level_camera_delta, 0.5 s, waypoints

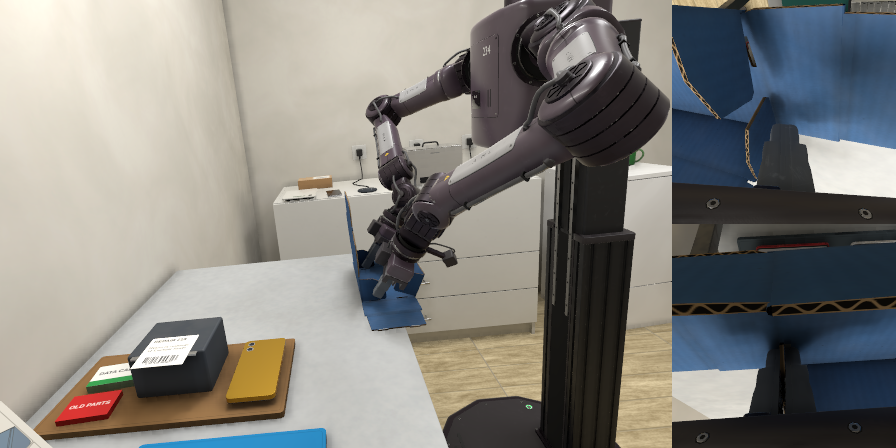R 45 389 1028, -58 81 -4, 6 0 -100, 2. L 57 368 801, -44 82 37, -22 30 -93, 0. Base. Camera 1227, -3 26 97, 100 10 0

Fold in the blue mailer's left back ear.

R502511501500499498498 L504478501499500501518 B500500500
